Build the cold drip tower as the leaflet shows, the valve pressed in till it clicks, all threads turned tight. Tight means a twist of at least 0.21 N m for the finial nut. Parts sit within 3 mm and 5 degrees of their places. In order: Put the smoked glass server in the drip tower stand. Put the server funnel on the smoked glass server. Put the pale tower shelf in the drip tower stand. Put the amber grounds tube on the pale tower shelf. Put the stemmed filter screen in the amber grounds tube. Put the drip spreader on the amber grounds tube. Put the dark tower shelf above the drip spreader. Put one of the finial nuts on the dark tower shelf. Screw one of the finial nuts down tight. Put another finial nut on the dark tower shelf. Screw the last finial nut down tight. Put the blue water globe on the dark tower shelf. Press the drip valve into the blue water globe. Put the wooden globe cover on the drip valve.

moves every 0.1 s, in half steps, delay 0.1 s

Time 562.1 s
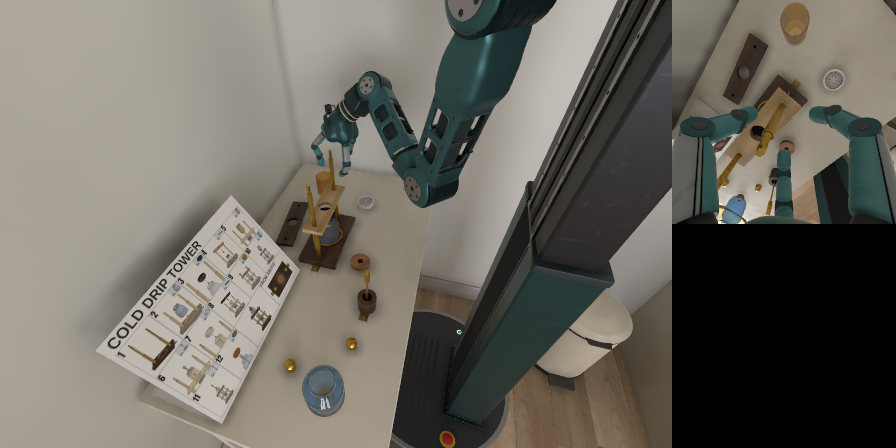C544 R491628447482598509597519486072t500455652i538522652m462522652e541603384

R504520604506520517500i502501500
R493534593505528517500
R486542580503534516500
R478548565503536516500
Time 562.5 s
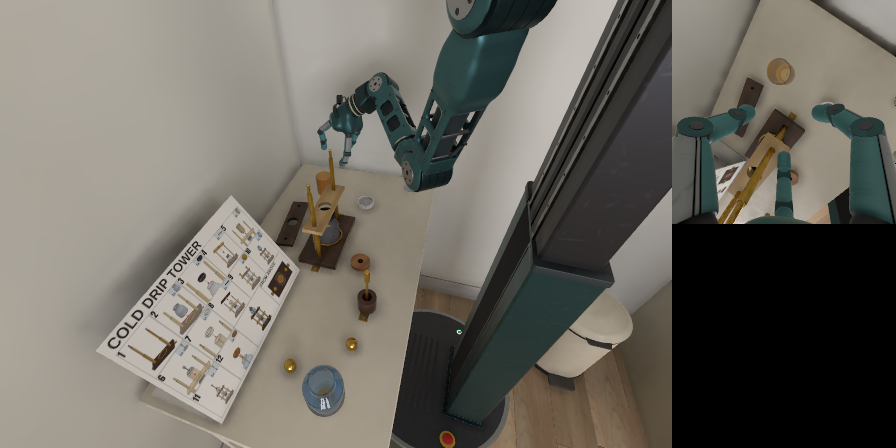C544 R490634468473595516590531470076t500453652i540523653m460523653e540601392

R472552552500536517500
R466554541498536516500
R458554534497536514500
R455552524498532512500
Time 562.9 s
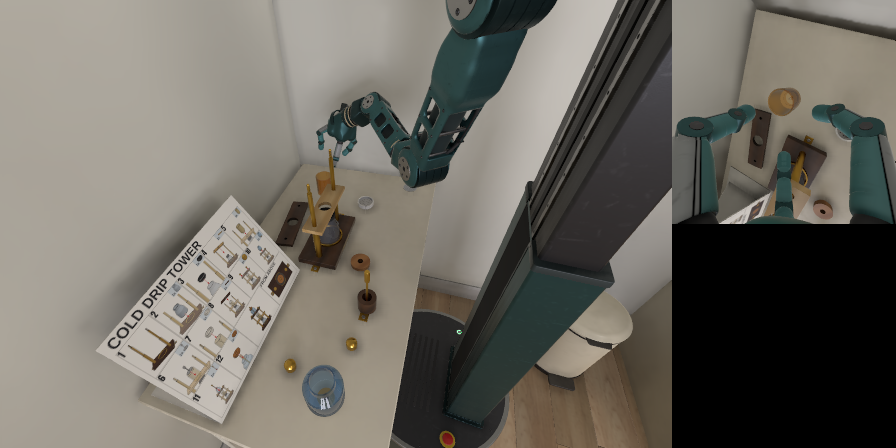C544 R484645478467592522575539447076t500453652i540523653m460523653e538600394

R453546517500528513500
R460542509499520508500
R471538504500510504500
R485536501501504503500
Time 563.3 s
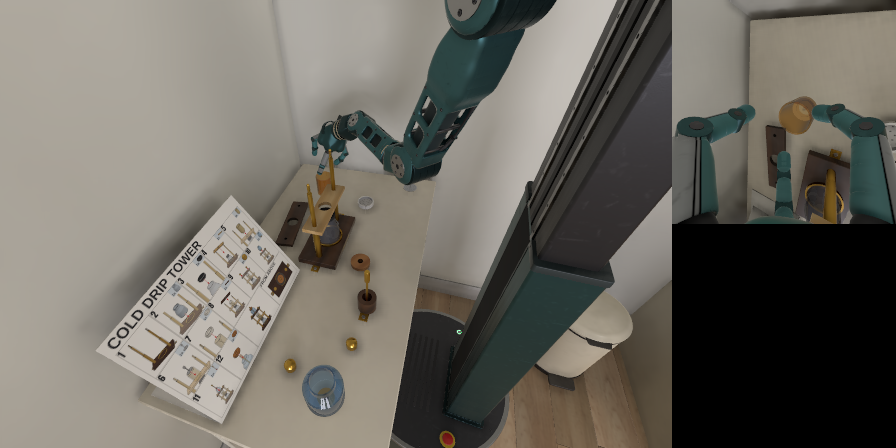C544 R476654481465590525565543437076t500453652i540523653m460523653e535599396

R494532500
R499520497
hold
hold
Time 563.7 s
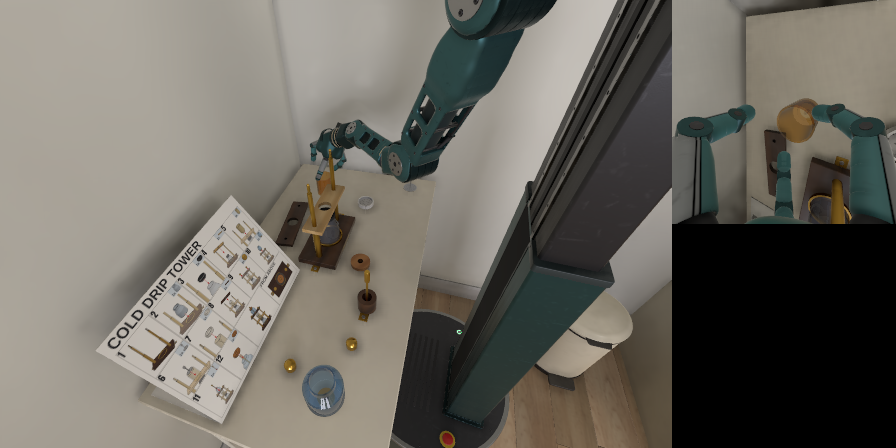C544 R475659481465590526564544437076t500453652i540523653m460523653e534599396

R500500500
hold
R500502500
R501518498
R501536498
